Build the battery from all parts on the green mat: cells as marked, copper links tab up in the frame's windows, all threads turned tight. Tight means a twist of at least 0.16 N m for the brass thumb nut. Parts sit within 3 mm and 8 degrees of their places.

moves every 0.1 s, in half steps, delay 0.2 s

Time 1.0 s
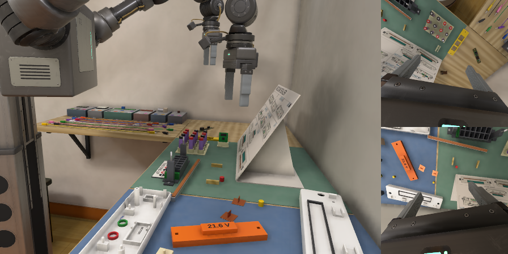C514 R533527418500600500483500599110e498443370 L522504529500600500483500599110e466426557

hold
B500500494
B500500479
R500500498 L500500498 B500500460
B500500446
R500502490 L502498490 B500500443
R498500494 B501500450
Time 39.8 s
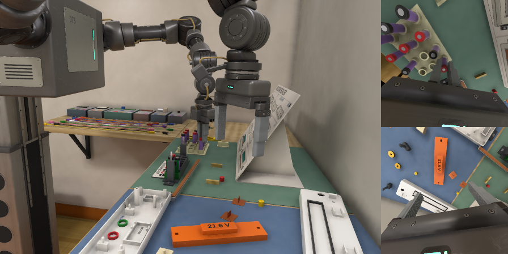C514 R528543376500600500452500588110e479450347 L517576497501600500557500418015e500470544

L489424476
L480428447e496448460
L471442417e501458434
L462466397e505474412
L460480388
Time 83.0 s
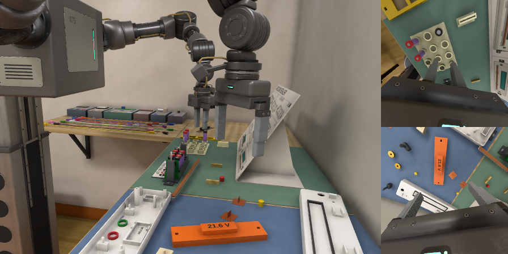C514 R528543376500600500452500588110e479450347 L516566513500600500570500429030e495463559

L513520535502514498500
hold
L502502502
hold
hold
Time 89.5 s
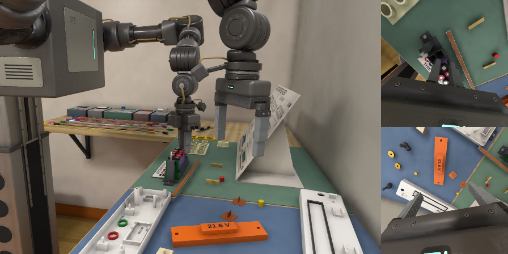C514 R528543376500600500452500588110e479450347 L501572461501600499558498418021e502472514

L497440586502468502500e495450584
L498462610502460502509e494468608
L499482622500454502500e489482619
L499494624500454500500e485496621
L499498624500454500500e477498621
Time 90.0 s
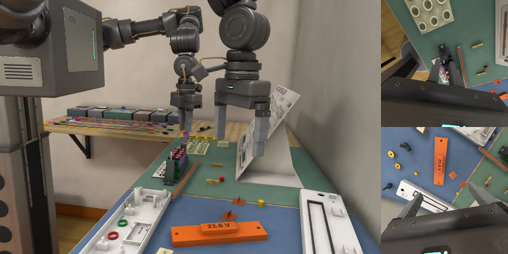C514 R528543376500600500452500588110e479450347 L500560478500600500574500433021e501462529

L497502622502454500500
L497508622502454500500
L497520616502456502500
L498536604500460502500
L499546578500470500500
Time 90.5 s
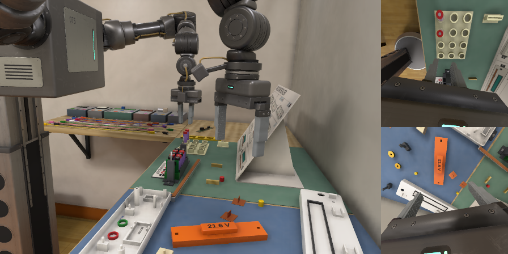C514 R528543376500600500452500588110e479450347 L500560507501600500594500465030e495462557

L500544546500482500500
L501532516e498518510
L500518504
hold
hold
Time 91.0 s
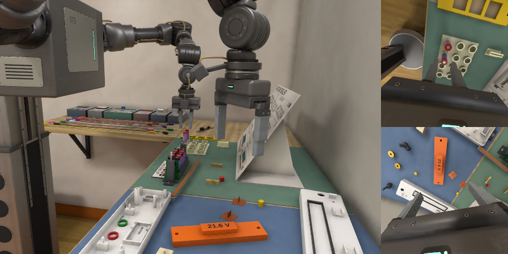C514 R528543376500600500452500588110e479450347 L500569520500600500598500483030e490470572

hold
L500508500
L500518498
L500528498
L500528500500500498500
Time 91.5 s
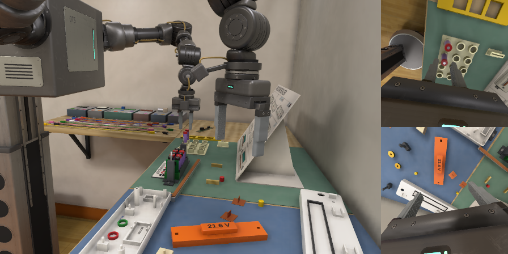C514 R528543376500600500452500588110e479450347 L500571520500600500598500482030e490471571

L500522502
L500514500500500498482
L500506500500500500500
L498504498
hold
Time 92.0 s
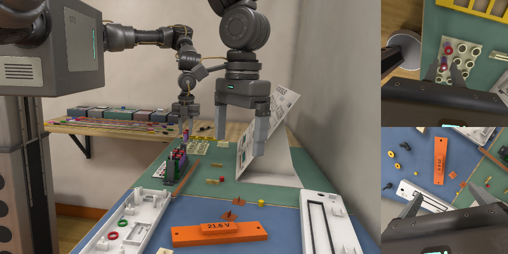C514 R528543376500600500452500588110e479450347 L500576520501600500598499483029e491474571

hold
hold
L500502500500500500494
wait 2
L500484500
L500464500
L500434496
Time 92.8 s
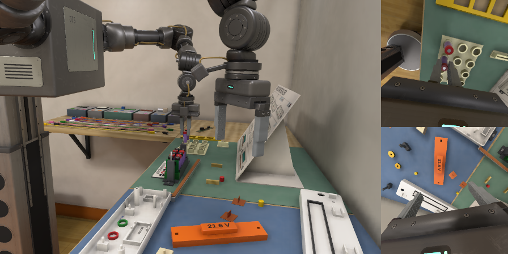C514 R528543376500600500452500588110e479450347 L500575520500600500598500482016e491474571

L498416488e492434496
L497406464e499426476
L494408438e510430450
L492428410e523446423
L492452392e532464403
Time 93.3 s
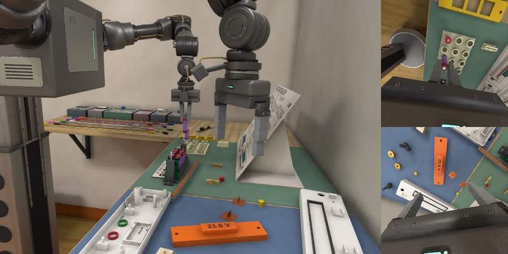C514 R528543376500600499452501588110e479450347 L499557514501600500598499483016e490460568

L491478382e536480389
L489492378e533492385
L489500378e527498383
L489502380e519502381
L490514386
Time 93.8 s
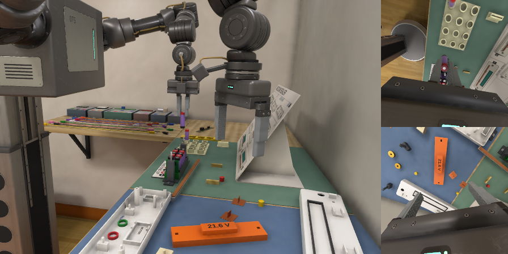C514 R528543376500600500452500588110e479450347 L497551490500600501598500482016e497455548

L490530396
L493560426
L496580458
L499576486
L500554498
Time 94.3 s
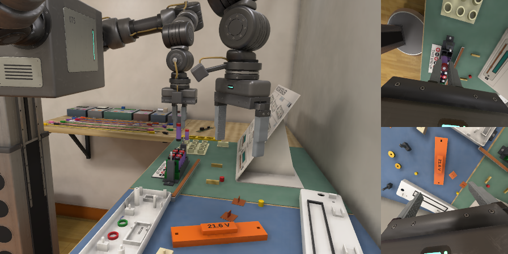C514 R528543376500600500452500588110e479450347 L495558467500600501598500482016e501460522

L500530502
hold
hold
hold
hold
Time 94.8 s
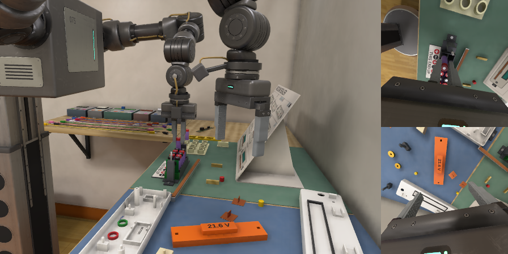C514 R528543376500600500452500588110e479450347 L495568466500600500598500482016e502470519

hold
L500504500
L500510500
L498516502
L500520502
L500526502e502514498
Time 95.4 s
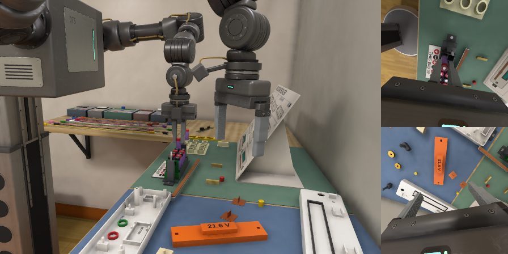C514 R528543376500600500452500588110e479450347 L495569466500600500598500483016e502470519

L500532500e502518494
L498528500
L500520500
hold
hold
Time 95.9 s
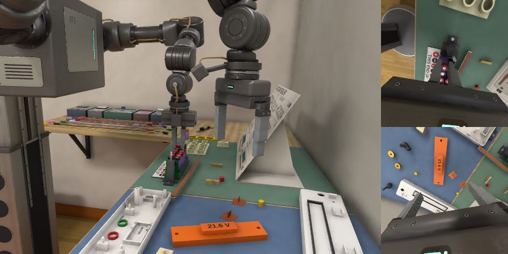C514 R528543376500600500452500588110e479450347 L495575466500600500598500483016e503474518

L498500500
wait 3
L500500500500500500510
L500500500500500500505
hold
hold
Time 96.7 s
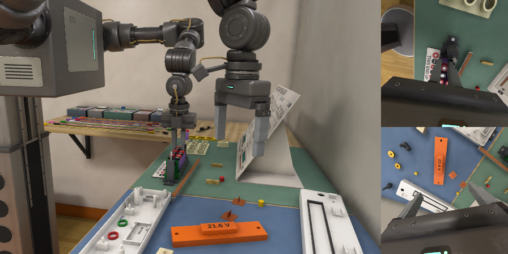C514 R528543376500600500452500588110e479450347 L495576466500600500598500483016e503475518

L500498500
L500482500
L500460504500502500500
L501434520500506500500
L504422542500514500509
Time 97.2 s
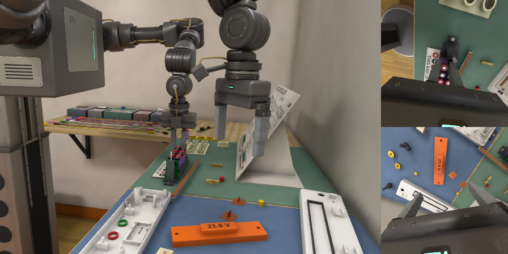C514 R528543376500600500452500588110e479450347 L495575466500600500598500483021e503475518

L509436576500526502500
L512464606500538502500e488458605
L515486626500544500500e483472619
L515496632500546500500e477482623
L515500628500544500500e471492623
